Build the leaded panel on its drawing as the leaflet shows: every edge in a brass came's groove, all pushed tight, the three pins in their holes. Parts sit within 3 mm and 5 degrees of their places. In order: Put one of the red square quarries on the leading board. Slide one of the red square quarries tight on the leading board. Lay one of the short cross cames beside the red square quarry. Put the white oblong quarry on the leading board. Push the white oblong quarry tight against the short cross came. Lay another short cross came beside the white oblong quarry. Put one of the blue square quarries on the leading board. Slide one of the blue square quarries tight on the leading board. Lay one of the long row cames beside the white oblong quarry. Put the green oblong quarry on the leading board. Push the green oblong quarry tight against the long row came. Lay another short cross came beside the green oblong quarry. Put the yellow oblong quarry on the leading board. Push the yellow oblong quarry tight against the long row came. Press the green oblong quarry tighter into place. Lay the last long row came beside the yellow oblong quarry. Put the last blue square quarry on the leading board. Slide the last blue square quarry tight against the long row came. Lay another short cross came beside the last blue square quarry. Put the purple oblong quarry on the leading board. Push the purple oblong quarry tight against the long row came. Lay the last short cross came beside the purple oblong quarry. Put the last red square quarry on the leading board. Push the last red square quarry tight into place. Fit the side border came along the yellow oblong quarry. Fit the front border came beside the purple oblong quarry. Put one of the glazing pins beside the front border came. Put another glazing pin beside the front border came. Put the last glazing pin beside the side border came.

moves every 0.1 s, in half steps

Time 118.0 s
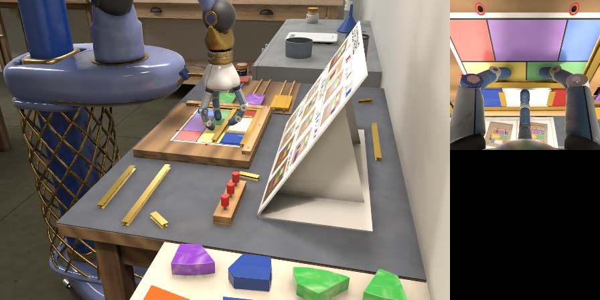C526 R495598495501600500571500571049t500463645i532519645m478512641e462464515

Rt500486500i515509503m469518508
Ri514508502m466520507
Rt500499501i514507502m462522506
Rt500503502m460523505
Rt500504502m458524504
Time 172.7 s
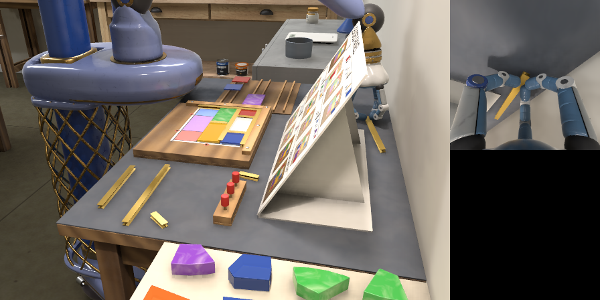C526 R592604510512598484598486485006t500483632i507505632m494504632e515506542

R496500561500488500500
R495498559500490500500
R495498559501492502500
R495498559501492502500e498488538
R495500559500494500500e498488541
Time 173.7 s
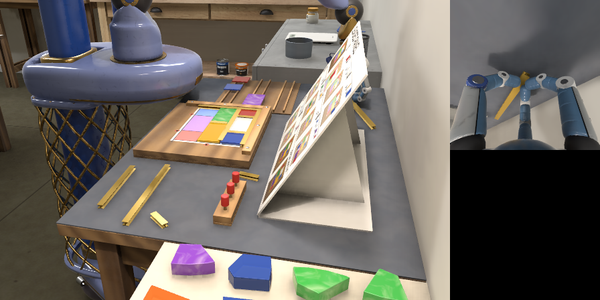C526 R590604543514598486599486500006t500483632i507505632m494504632e514499560

R499502517
hold
R500502500
hold
hold
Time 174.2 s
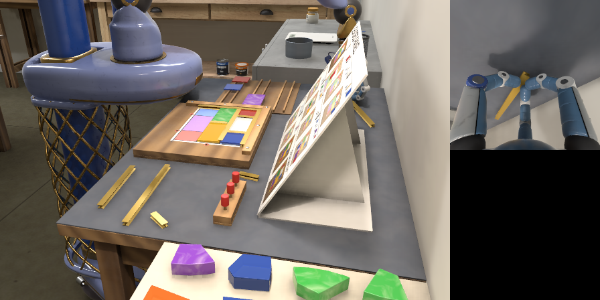C526 R590604545514598486599486500006t500483632i507505632m494504632e514499561

Rt500500499i501500499m498500500
Rt500497500i507503500m492504500
Rt500495501i511505501m488506501
Ri511505501m489506501
hold
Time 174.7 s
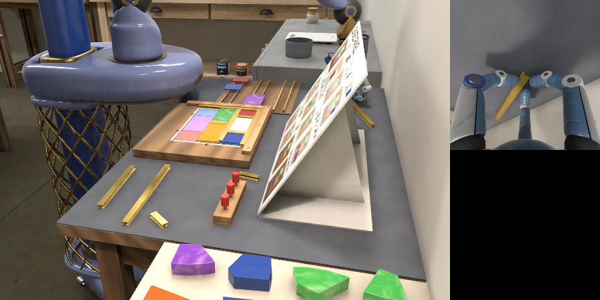C526 R590605545514598486599486500022t500479633i516509633m484509633e514499561

Ri503502500
Rm499500500
hold
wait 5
R500482500t500498500i501501500m499501500
R500464500
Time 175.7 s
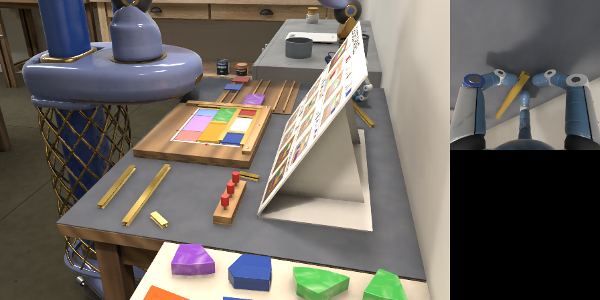C526 R590603545514598486599486500028t500478633i519511633m481511633e513498561

R499444498500498500500
R500434494501492502500
R499448477504468505500
R498470457506442510500
R497488447508430512500
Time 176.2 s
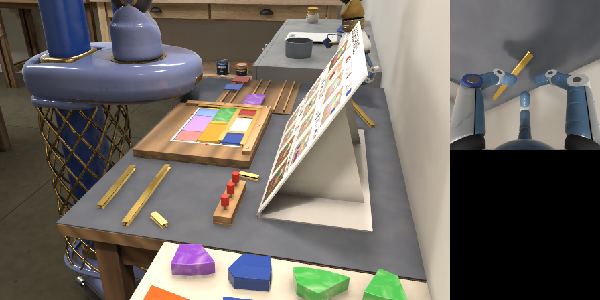C526 R590590540513599492597489523030t500477633i520512633m480511633e510490553

R497496447506428513500
R497500450503428513500
R499502449503428513500
R500510450502432512500
R502520456499438511500
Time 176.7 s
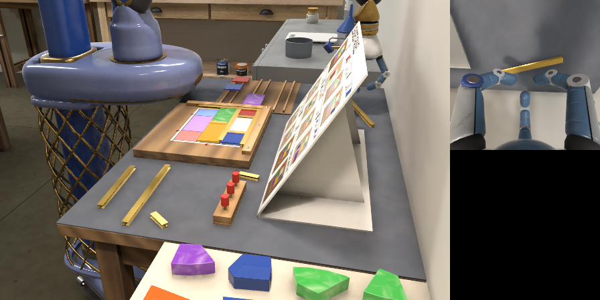C526 R589590526503600500561498580030t500476633i520512633m480511633e512498537

R504530473498462507500
R504534489
R503522500
hold
R500500500500500500500
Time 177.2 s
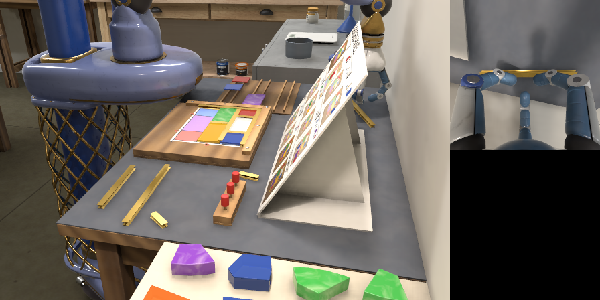C526 R589597523500600500546500589030t500476633i520512633m480511633e514506535

hold
hold
R495520507
R492540512
R495538510500498500500
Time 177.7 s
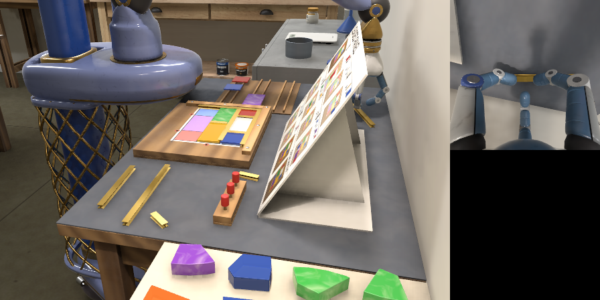C526 R589601524500600500546500589030t500476633i520512633m480511633e514508535

R497526503
R497514500
hold
R500500500
hold
Rt500504500i497498500m503498500
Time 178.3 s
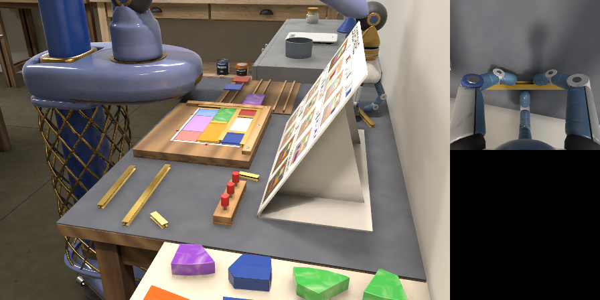C526 R588605524500600500546500589030t500477633i520512633m480511633e515509535

Rt500506500i496497500m505497500
Ri496497500
Rt500504500i495497500m505497500
Rt500504500i495497500m505497500
Ri495497500m505497500
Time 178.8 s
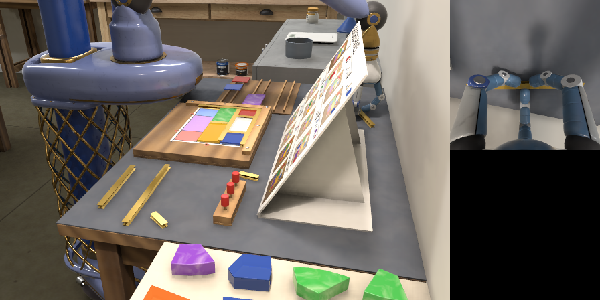C526 R588605524500600500546500589015t500484633i514507633m486508634e515509535

Rt500504500i495497500m501500500
Rt500505500i495498500m500500499
Ri494498499
Rt500505500i494498499
Rt500505499i494498499
